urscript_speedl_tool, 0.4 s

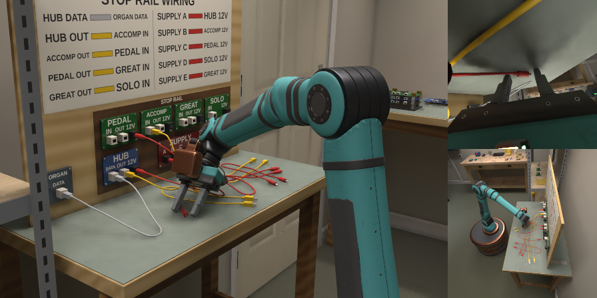R -91 498 1217, -36 70 -62, 87 0 -50, 47. Base. Camera 1374, 0 27 96, 100 -1 0

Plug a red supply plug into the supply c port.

speedl(in_tool([-0.002, 0.001, -0.001, 0.00, 0.01, 0.00]), a=5)
rq_move(239)
set_base([0.000, 0.000, 0.000])
